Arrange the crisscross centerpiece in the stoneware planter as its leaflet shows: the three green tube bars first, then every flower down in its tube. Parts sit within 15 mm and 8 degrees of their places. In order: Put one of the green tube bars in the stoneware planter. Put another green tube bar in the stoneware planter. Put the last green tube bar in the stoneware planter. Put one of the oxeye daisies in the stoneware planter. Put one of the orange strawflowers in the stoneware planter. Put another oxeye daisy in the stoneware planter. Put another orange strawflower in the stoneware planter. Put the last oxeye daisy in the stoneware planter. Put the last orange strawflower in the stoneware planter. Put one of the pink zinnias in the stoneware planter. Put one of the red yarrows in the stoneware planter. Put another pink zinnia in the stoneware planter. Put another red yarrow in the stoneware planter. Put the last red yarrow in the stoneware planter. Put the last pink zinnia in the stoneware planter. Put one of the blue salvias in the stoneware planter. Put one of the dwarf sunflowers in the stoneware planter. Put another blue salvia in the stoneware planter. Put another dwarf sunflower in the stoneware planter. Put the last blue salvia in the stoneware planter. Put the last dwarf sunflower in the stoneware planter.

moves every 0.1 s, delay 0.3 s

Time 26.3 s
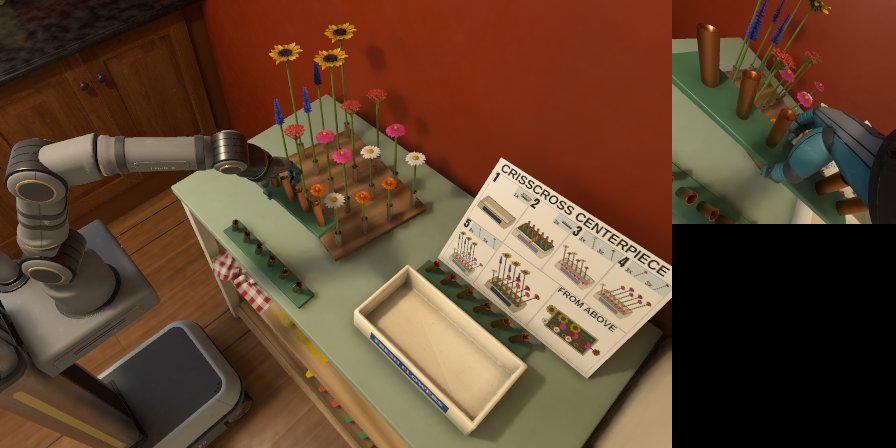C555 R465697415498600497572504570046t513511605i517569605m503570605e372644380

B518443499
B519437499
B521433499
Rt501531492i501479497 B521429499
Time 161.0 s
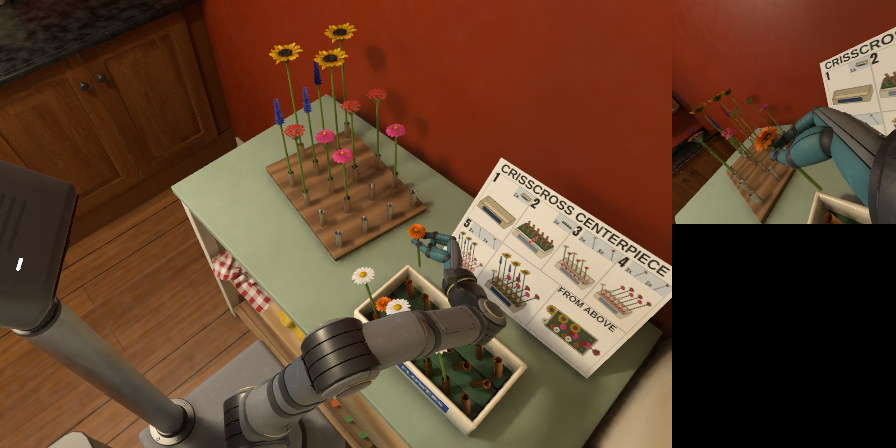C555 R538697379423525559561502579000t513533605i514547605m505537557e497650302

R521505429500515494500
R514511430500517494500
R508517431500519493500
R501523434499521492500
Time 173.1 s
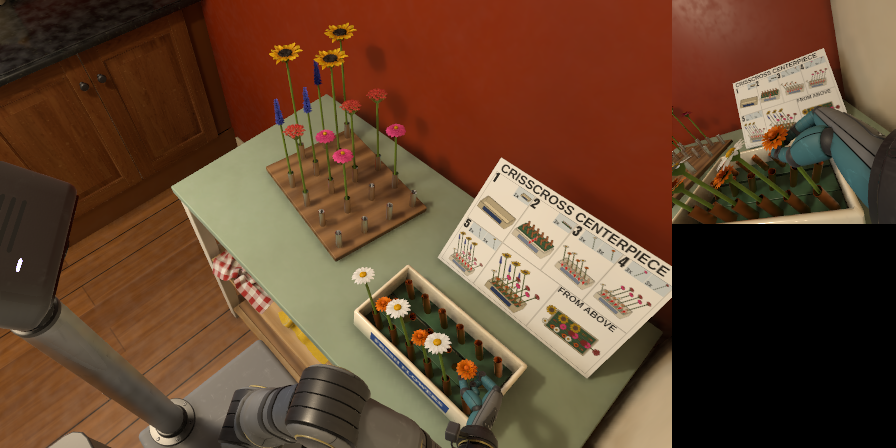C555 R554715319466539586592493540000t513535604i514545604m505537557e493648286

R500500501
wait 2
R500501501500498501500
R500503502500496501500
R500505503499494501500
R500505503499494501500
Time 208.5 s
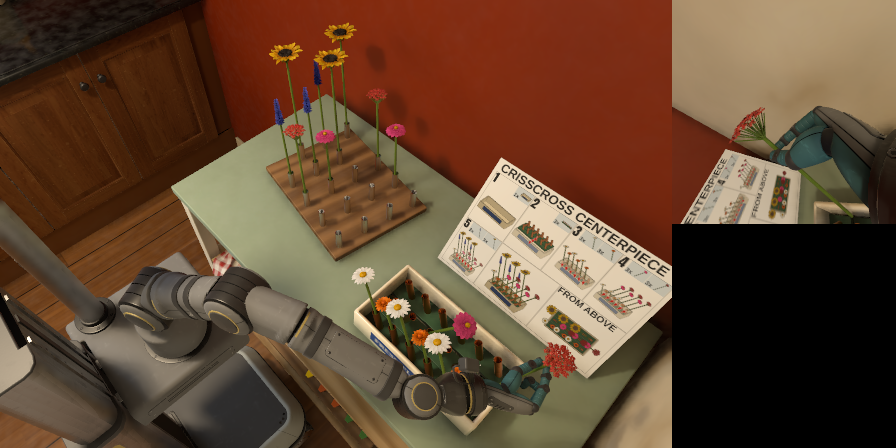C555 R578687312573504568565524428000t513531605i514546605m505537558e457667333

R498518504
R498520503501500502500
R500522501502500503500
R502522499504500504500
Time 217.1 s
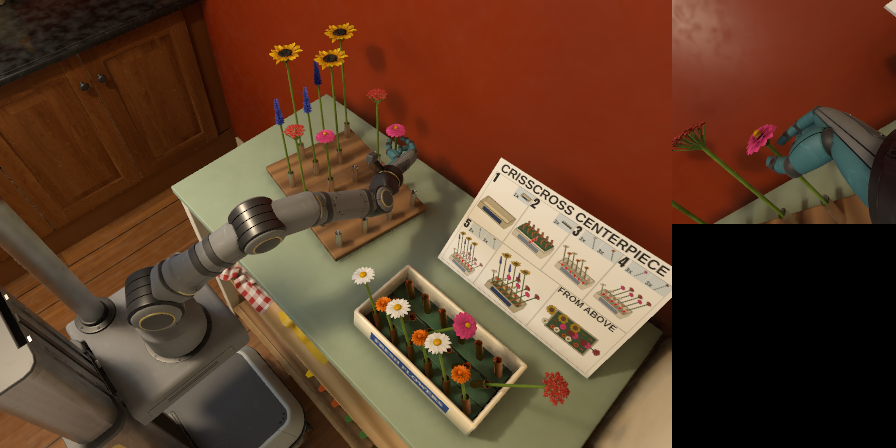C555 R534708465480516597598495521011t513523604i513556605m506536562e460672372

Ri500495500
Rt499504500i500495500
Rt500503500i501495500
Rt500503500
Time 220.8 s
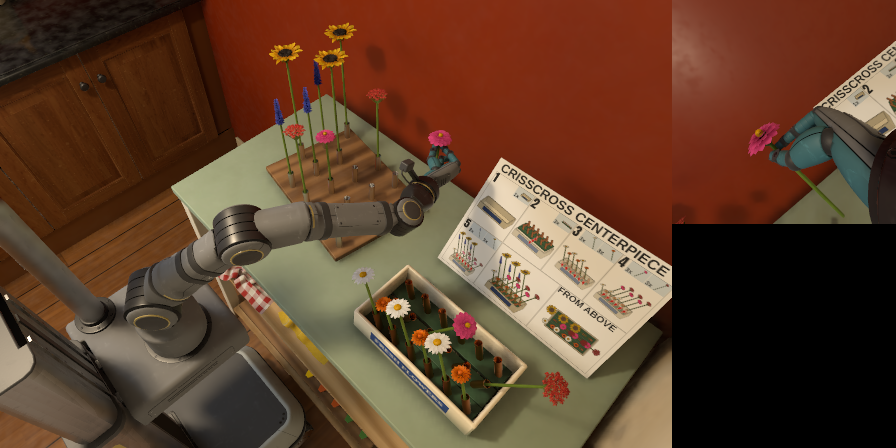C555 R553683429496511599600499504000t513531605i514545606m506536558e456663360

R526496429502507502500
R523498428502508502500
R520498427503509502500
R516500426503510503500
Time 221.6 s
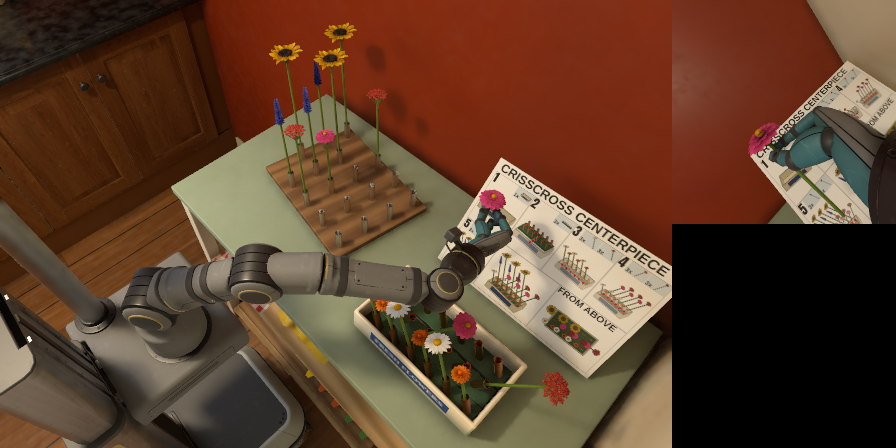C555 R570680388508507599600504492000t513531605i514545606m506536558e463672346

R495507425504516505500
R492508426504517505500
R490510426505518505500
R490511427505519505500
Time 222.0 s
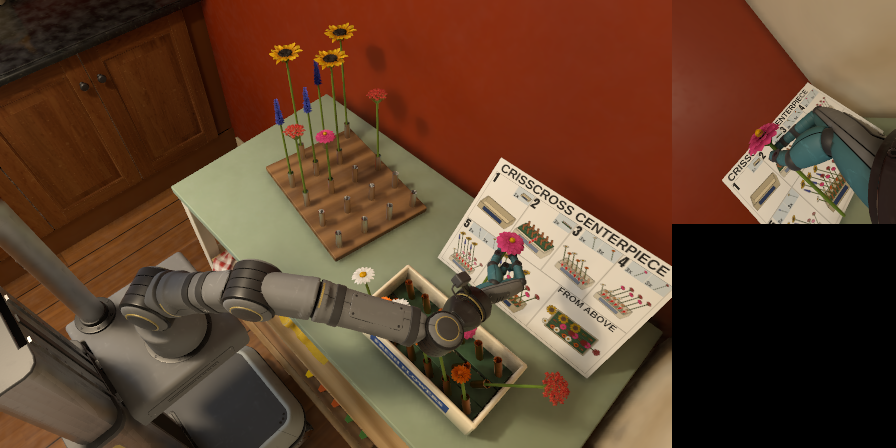C555 R574682361524503597597509476000t513531605i514545606m506536558e461671338

R490513431505519505500
R491513445504517505500
R493513462504514504500
R495509479502510503500
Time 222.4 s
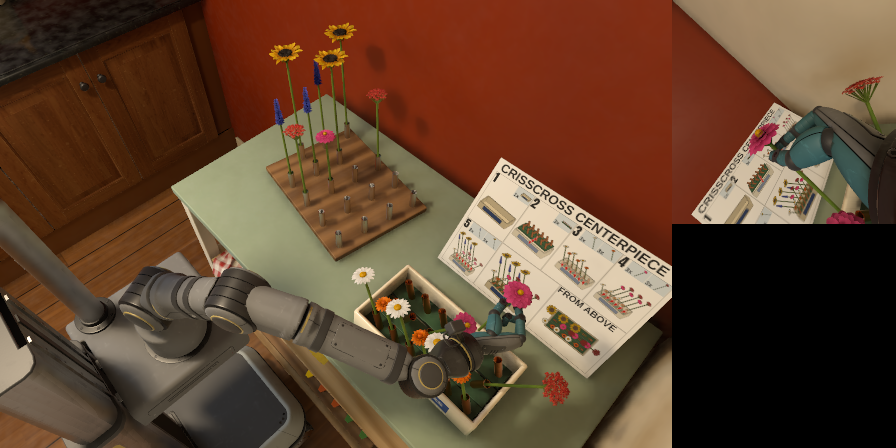C555 R572685337542500591590516459000t513531605i514545606m506536558e456667332

hold
hold
hold
hold
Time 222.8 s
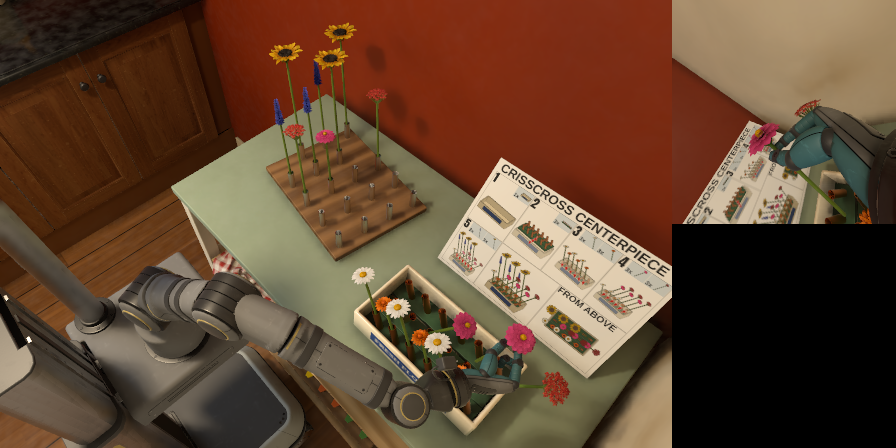C555 R570689322556498583581522445000t513531605i514545606m506536558e453665329

hold
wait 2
R501500502
hold
hold
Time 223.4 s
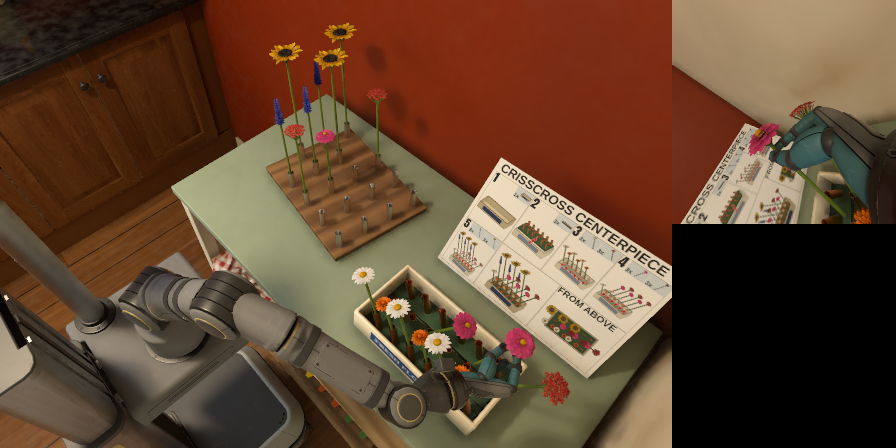C555 R569689321558499581580522444000t513531605i514545606m506536558e453664329

R500499502
hold
hold
R500508502501500501500
R499516503502500503500
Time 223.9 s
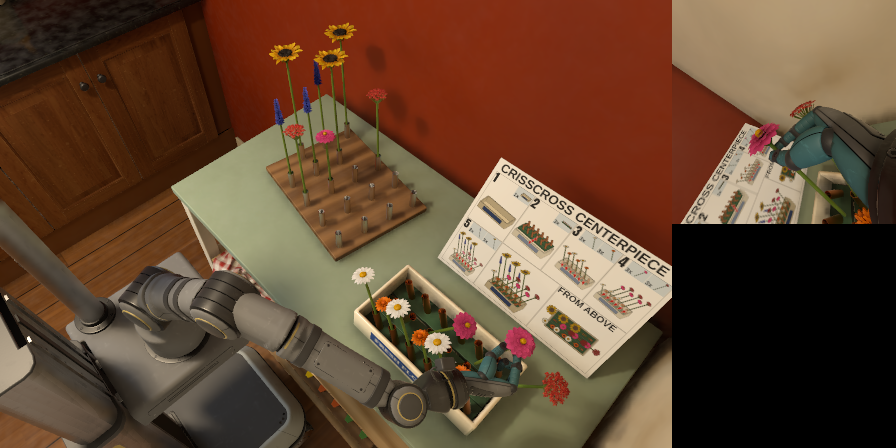C555 R570689321558499582580522444000t513531605i514545606m506536558e453664329

R498523504e504504502
R498523505
R497521505
R497519504
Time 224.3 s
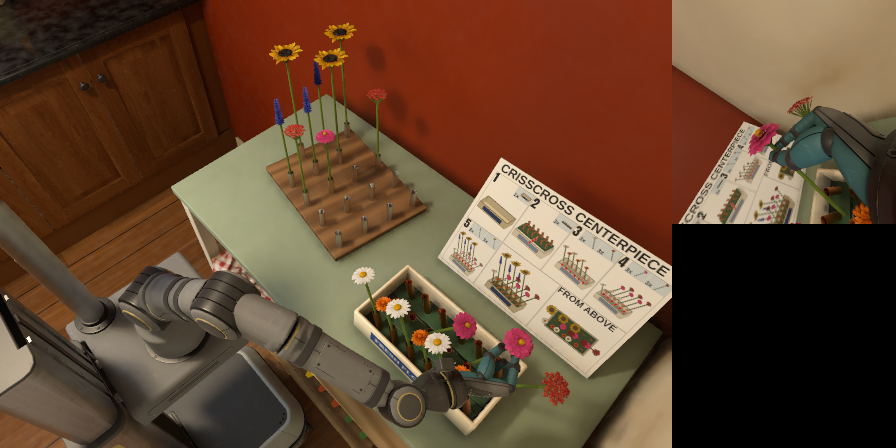C555 R569692322558499581579524444000t513531605i514545606m506536558e453664329

R497519503
R498520503500499501500
R500521501502500502500
R501521500503500504500
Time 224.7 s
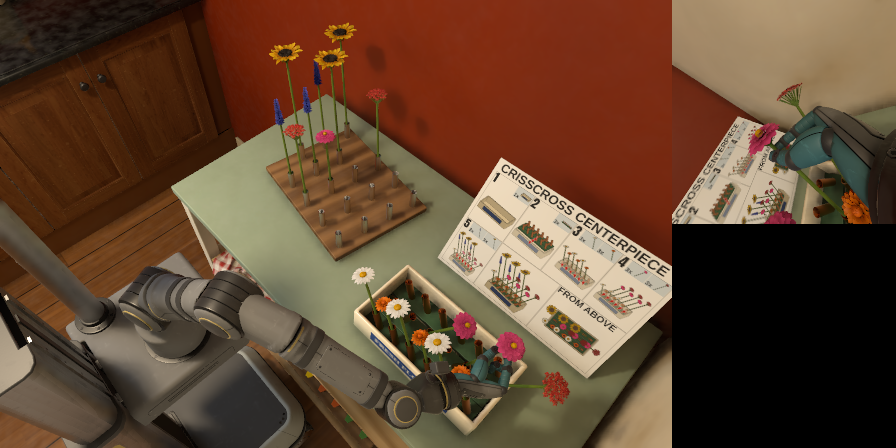C555 R568698323558499581579525444000t513531605i514545606m506536558e454665330

R501522499504500504500
R500522500504500504500
R500516500
hold
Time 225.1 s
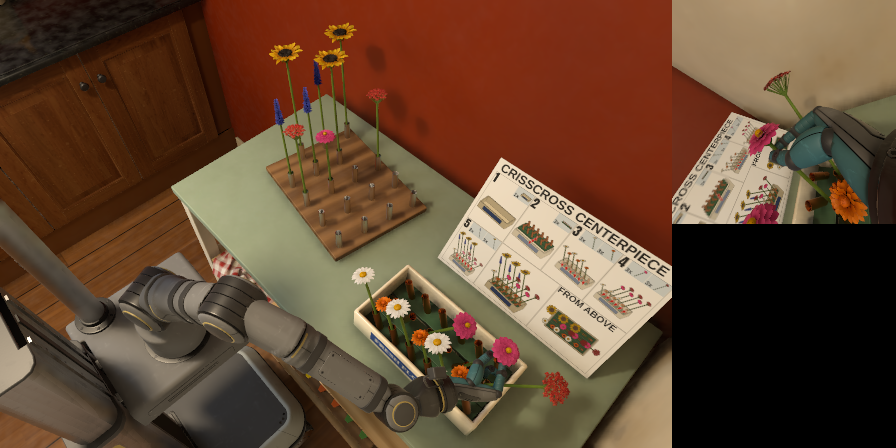C555 R568705323558499582578528445000t513531605i514545606m506536558e455667329

hold
hold
hold
Rt500502499i500498499
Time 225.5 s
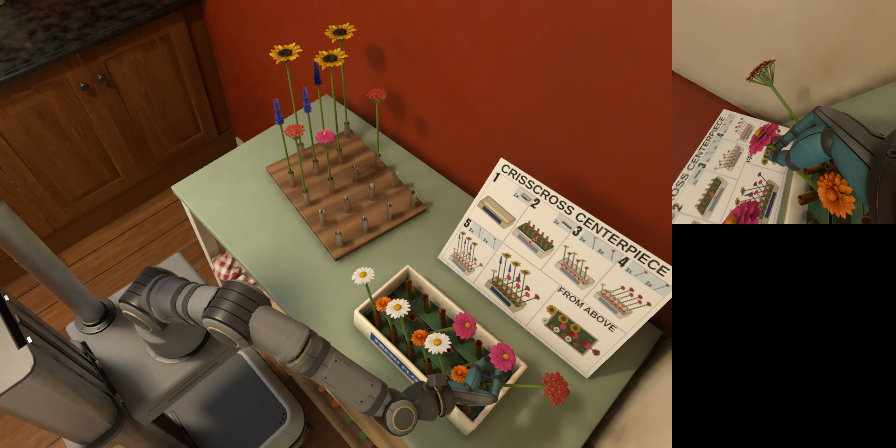C555 R568710323558498582578532446000t513531605i514545606m506536558e456670328

Rt500501500i500499500
Rt500499500i500501500
Rt500498500i500501500
Rt500497500i500502499
Rt500497500i499504500
Rt501494500i499512499m500500502
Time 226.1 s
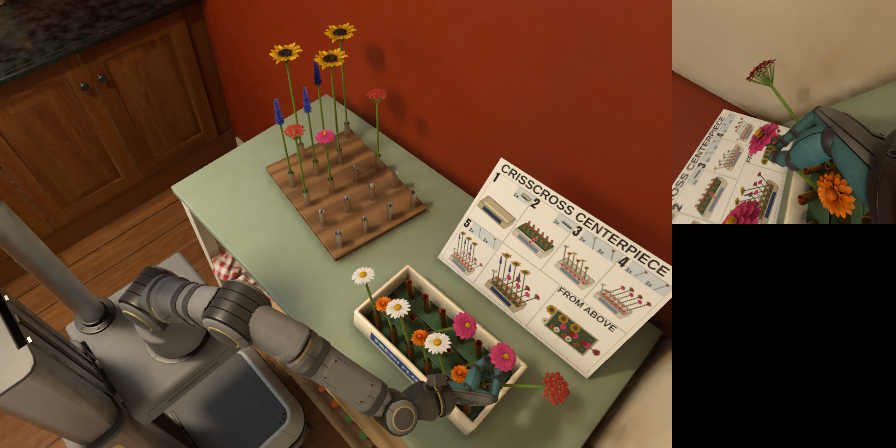C555 R568710323558498582578532446000t513530605i513547606m506536558e456670328

Rt500496500i499511499m500500503
Rt500499500i500506499m500500503
Ri500502500
R497500497m500500502
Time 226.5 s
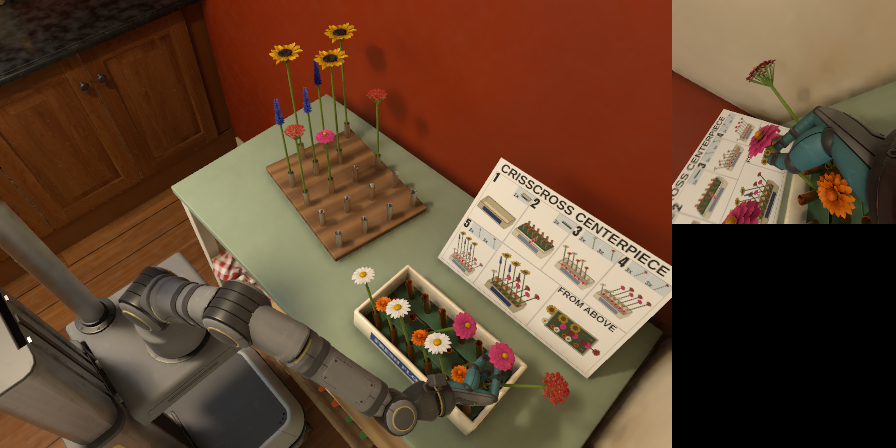C555 R568710323558498582578532446004t513526605i513548607m506536558e456670328

R493500491
R485501480t500498500i500502500
R477502469
R469501464500499500500
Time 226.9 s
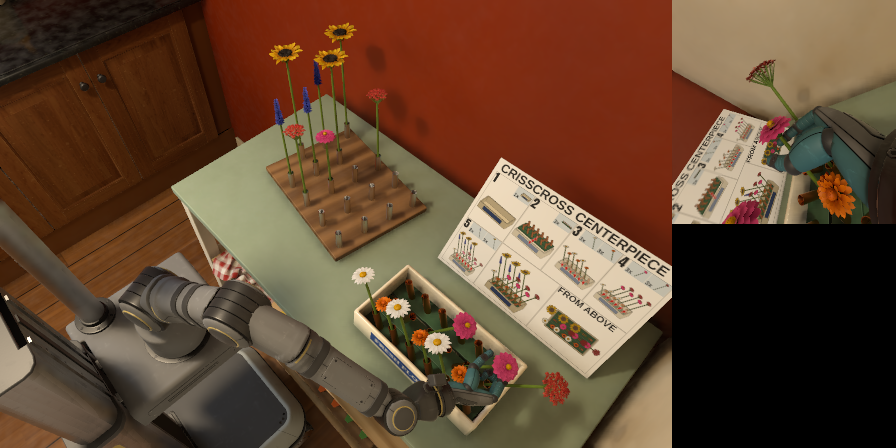C555 R568710323558498582578532446008t513524605i513554606m506536561e456670328

R464499467500497499500
R462493480499494498500
R462487497498491496500
R464481518498487495500
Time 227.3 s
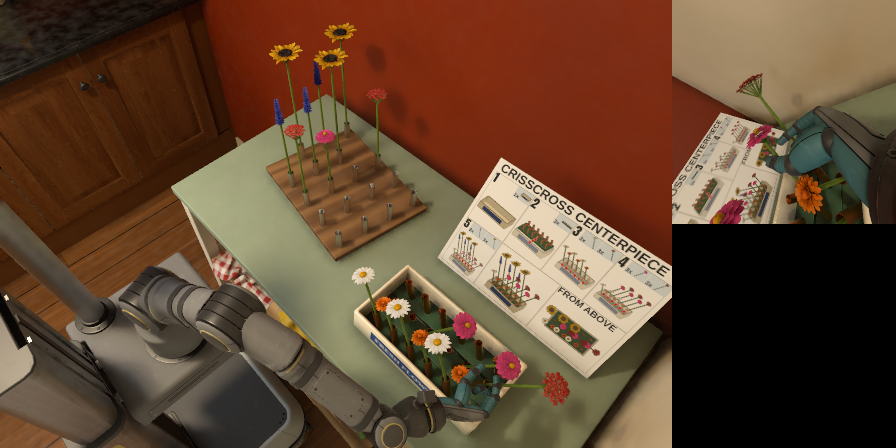C555 R562711315558498581578532446011t513523605i513556606m506536562e454669325

R467475537497483493500
R470472551497481492500
R475471560497481492500
R478471564497481492500
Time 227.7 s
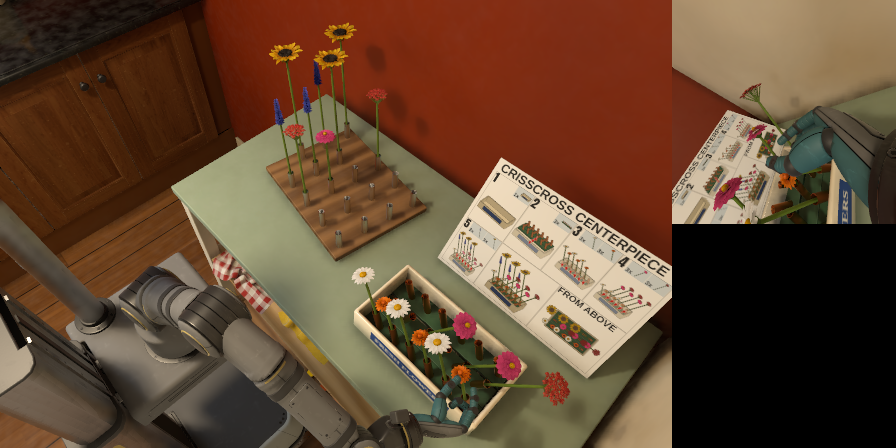C555 R552708310553497585581529450011t513522605i513556606m506536562e449664323

R482472567497482493500
R484473568497482493500
R485475569497483493500
R486477570497484493500
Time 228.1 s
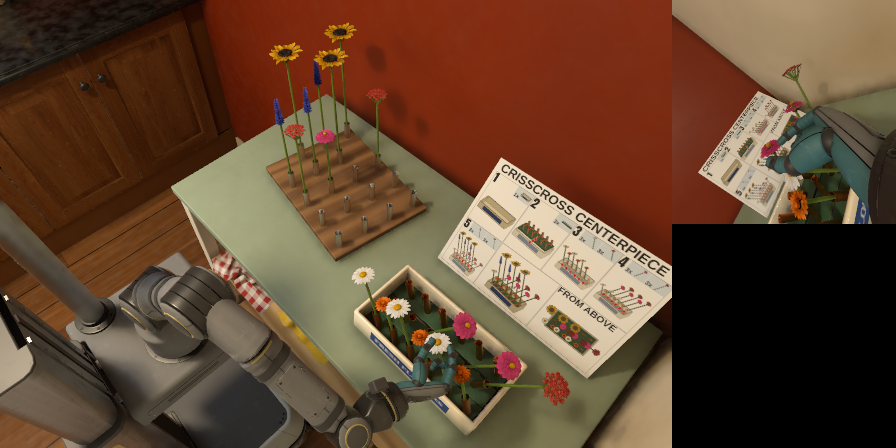C555 R541699328534497594592520467011t513522605i513556606m506536562e444657328

R487480570497485494500
R489483571498486494500
R490486572498487495500
R491489573498488495500
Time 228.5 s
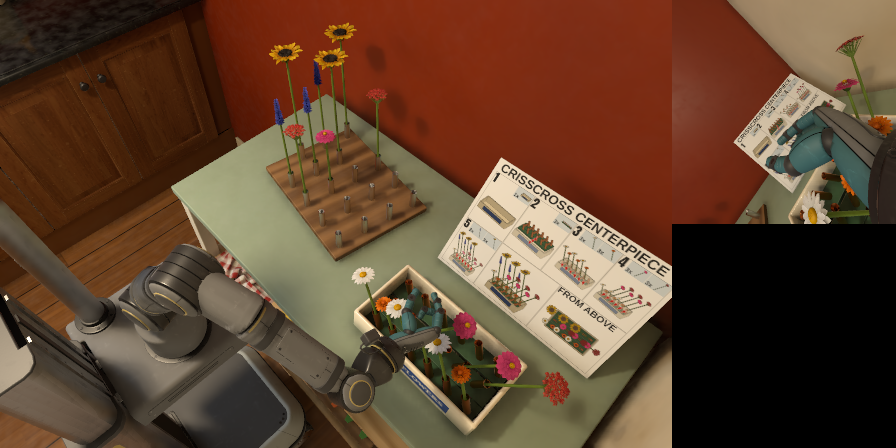C555 R535691349516498599598512484011t513522605i513556606m506536562e440652334

R491492573498489495500
R492496573498490495500
R494499574498491496500
R495503574499492497500
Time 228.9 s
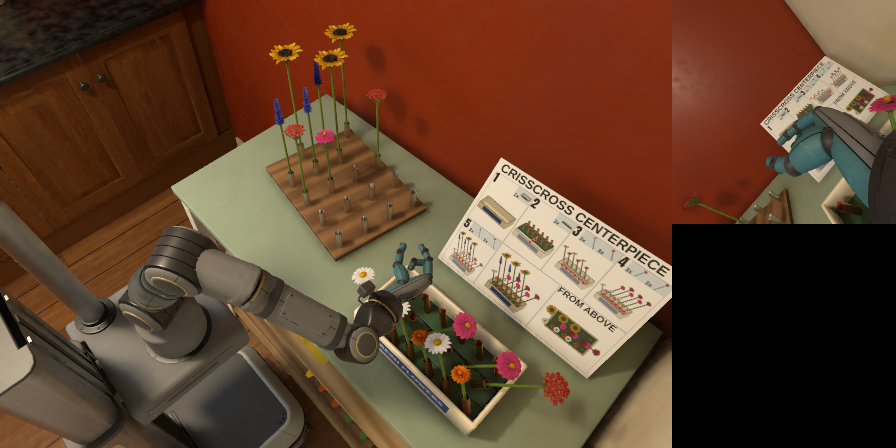C555 R531686369503499600600506497011t513522605i513556606m506536562e438649340

R496506574499493497500
R497509573499495498500
R499512573499496498500
R499515572499497499500
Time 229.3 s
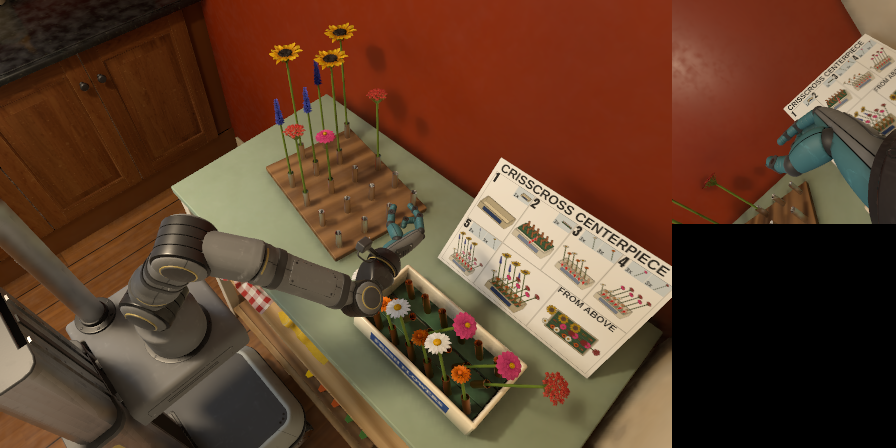C555 R528685395491502600600501509011t513522605i513556606m506536562e439648346

R499516573499497499500
R499516572499498499500
R499516572499498498500
R498517572499498498500
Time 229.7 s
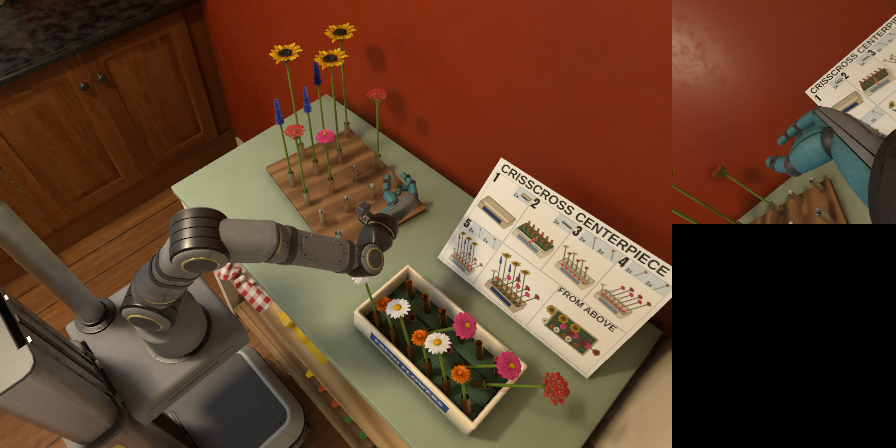C555 R527689418485503599599499515011t513522605i513556606m506536562e443651351

R498516572499498498500
R497515571499498499500
R495514571500498499500
R494512563500498499500
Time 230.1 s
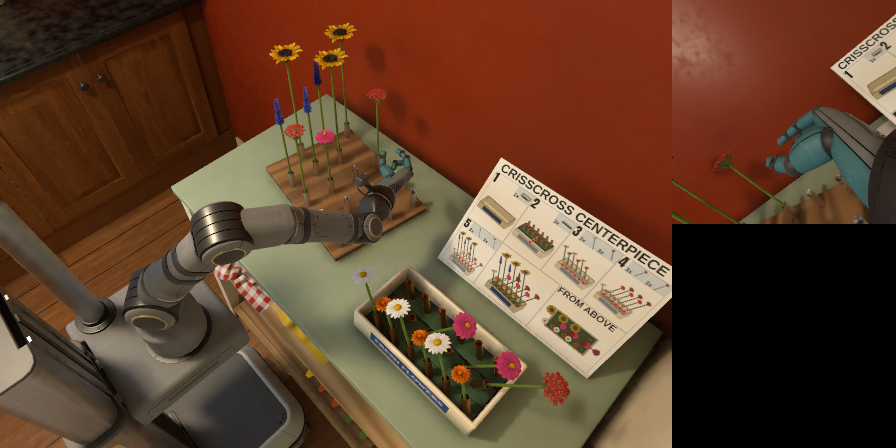C555 R527694441482504598598497518011t513522605i513556606m506536562e450656358

R494510553
R496506536
R498503520
hold
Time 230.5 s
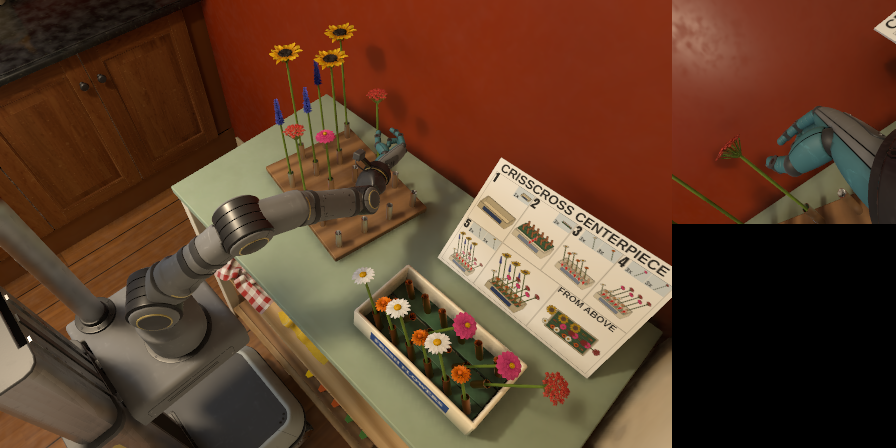C555 R526698461480505598598496521011t513522605i513556606m506536562e456664368

hold
R500499500500500500500
hold
hold
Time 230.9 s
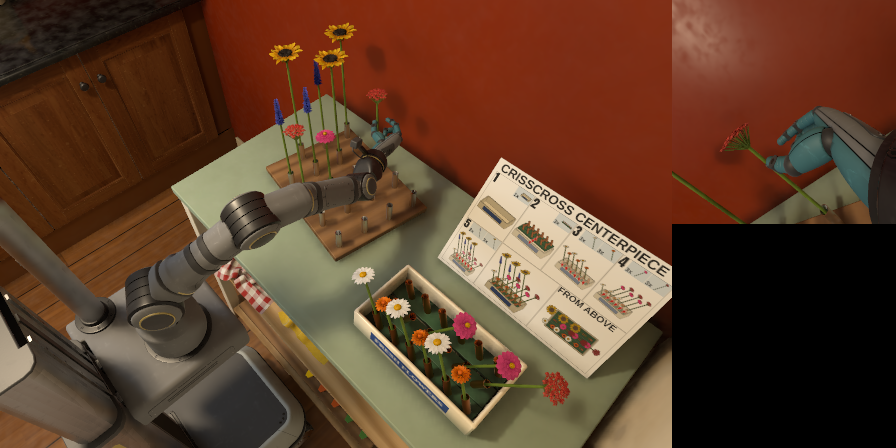C555 R524700473479505598598495521011t513522605i513556606m506536562e457668372

R499500506
R497501513
R496503520
R495503522
R496502521
R496502519
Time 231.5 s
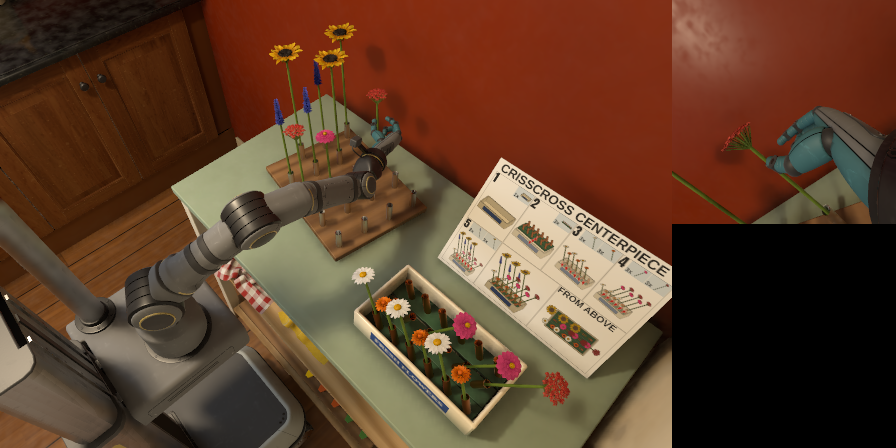C555 R524700474479505598598495521011t513522605i513556606m506536562e457669373

R497501514
hold
hold
Rt500505500i500496500
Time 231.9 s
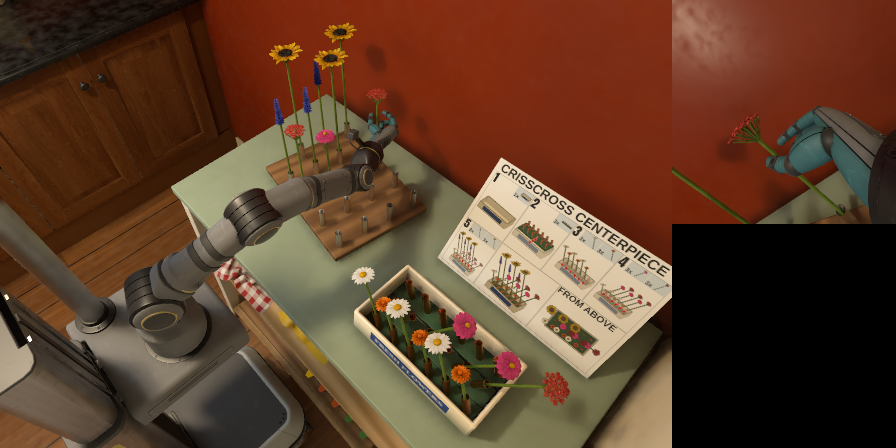C555 R522701481479505598598495521011t513522605i513556606m506536562e457672377

Rt500507500i500494500
Ri500494500
Rt500506500i500494500
Rt500504499i500496499
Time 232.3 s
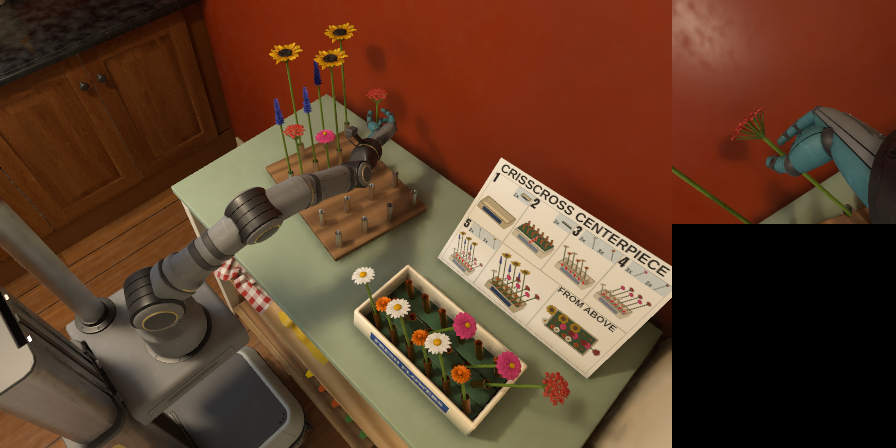C555 R522702483479505598598495521011t513523605i513556606m506536562e457673378

Rt500506498i501494498m500500498
Rt500502499i501497499m499500500
R500495500t500504499i501496499m500500498
R500491500m500500498
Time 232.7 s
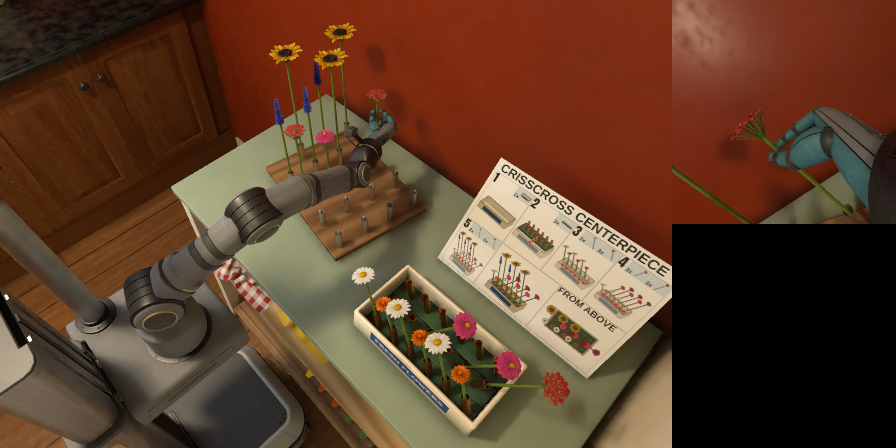C555 R522702483479505598598495521000t513531605i513548606m506536562e457673378

R499487501
R499487501m500500498
R499490501m500500498
hold
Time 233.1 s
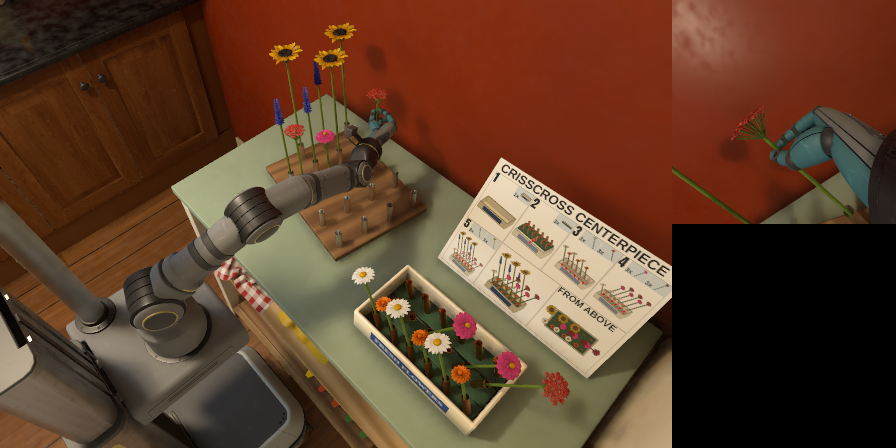C555 R522701483479505598598495521000t513532604i514547605m505536561e457672378

hold
hold
hold
hold
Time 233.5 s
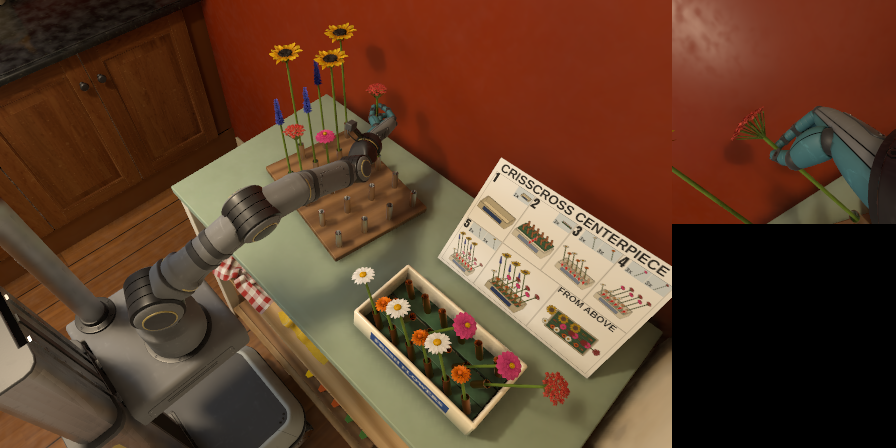C555 R521697483479505598598495521000t513532604i514547605m505536558e456671378

hold
R501499499
R501499498
hold
R500500498
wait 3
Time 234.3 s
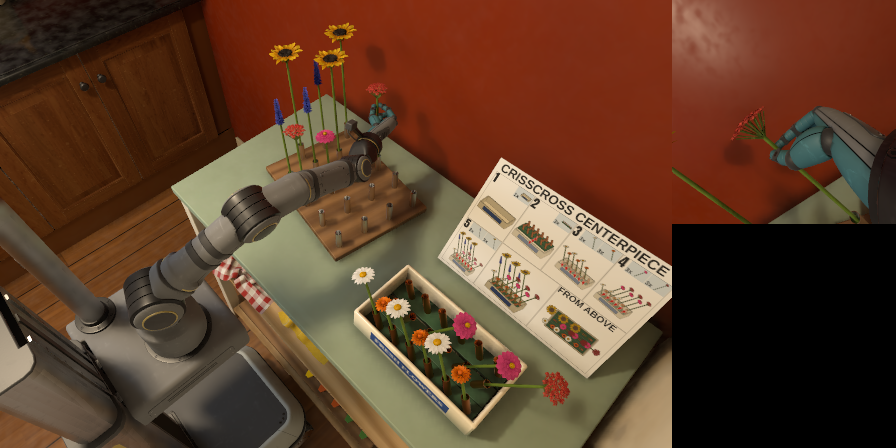C555 R522697483479505598598495521000t513532604i514547605m505536558e456671378

R499489501
R499477502
R498464504t501503499m500500499
R498459504
R499463501
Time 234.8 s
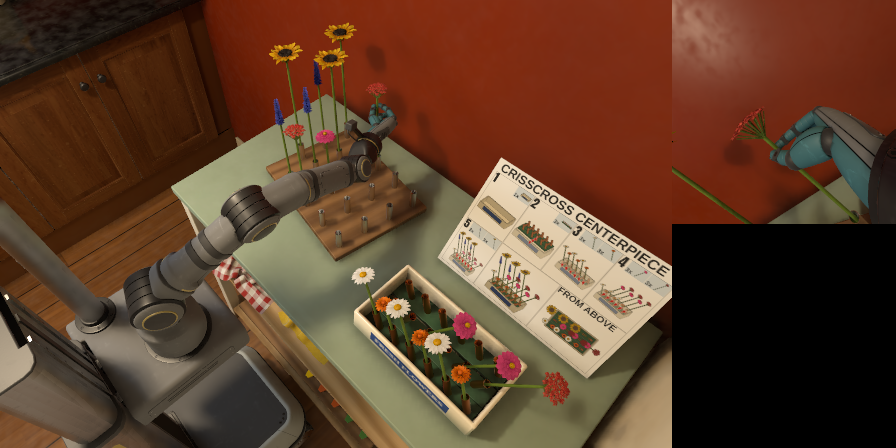C555 R522697483479505598598495521000t513532604i514547605m505536558e456671378

R502472496500501500500
R511481483500503501500
R521486470501506501500
R532489456502509502500e502490478
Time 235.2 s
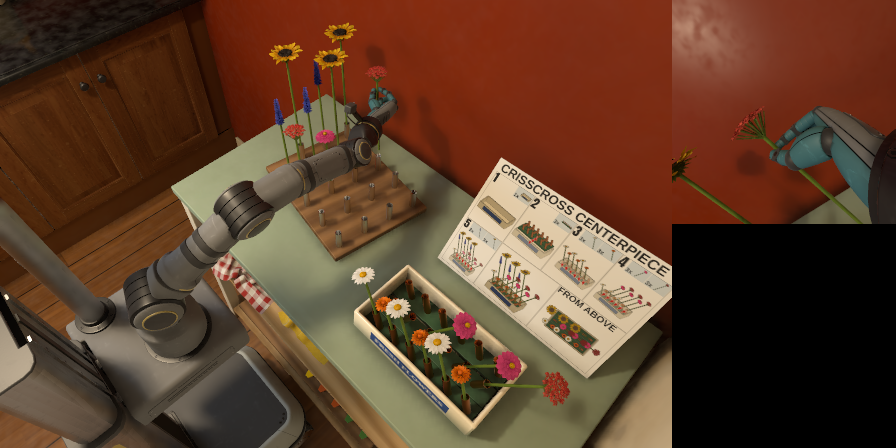C555 R521684484479505598598495521000t513532604i514547605m505536557e454667377

R538491447502510502500
R542493442502511503500
R544494439502511503500
R544494439502511503500
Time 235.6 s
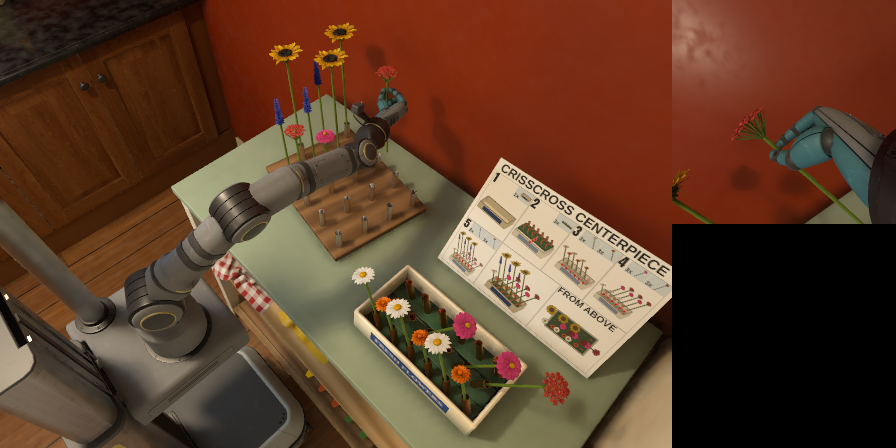C555 R528680475485504599599497515000t513532604i514547605m505536557e453664374

R544494439502511503500
R543495439502512503500
R543496439502512503500
R542497438502512503500
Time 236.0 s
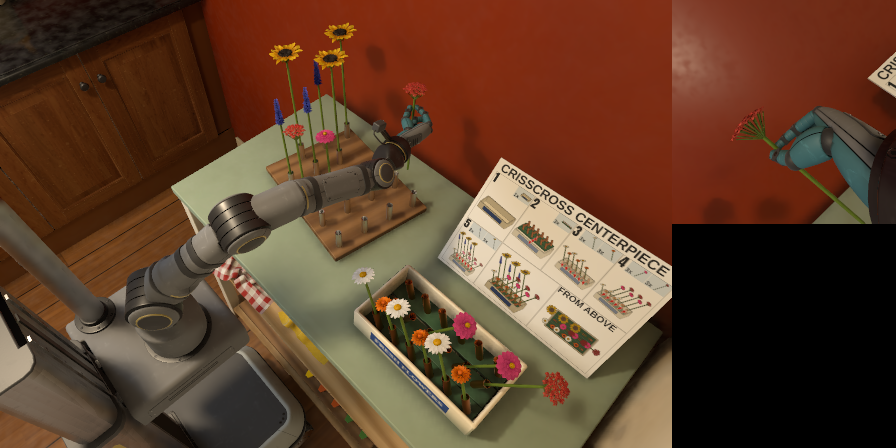C555 R542678456497502600600499503000t513532604i514547605m505536557e454662366

R541497437503511503500
R539497436503511503500
R536497435503511502500
R533498433503511503500
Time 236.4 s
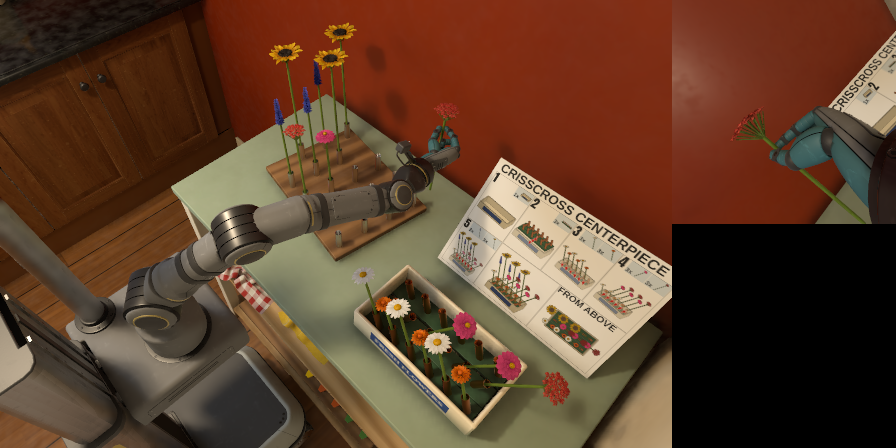C555 R554677439508500600600503492000t513532604i514547605m505536557e456662360

R530499431502511503500
R526500430502511503500
R522500429502510503500
R518501428503510503500
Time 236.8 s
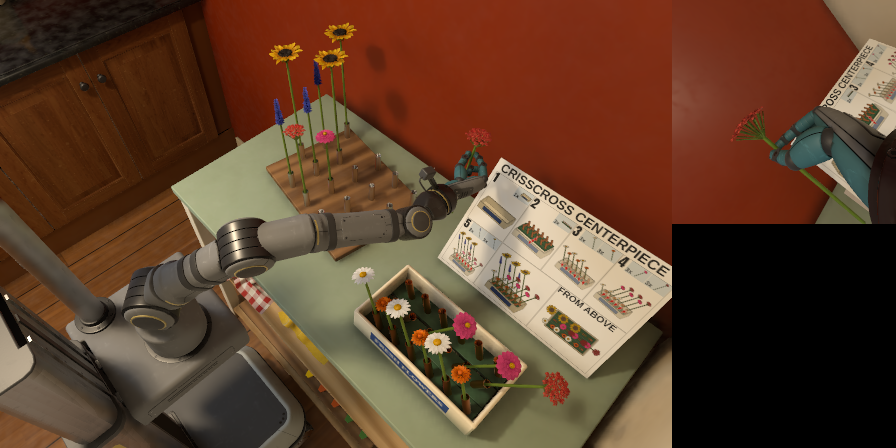C555 R566676419520497598598506480000t513532604i514547605m505536557e458664355

R514501427503509503500
R509502426503508503500
R503503426502507503500
R498505425502507503500
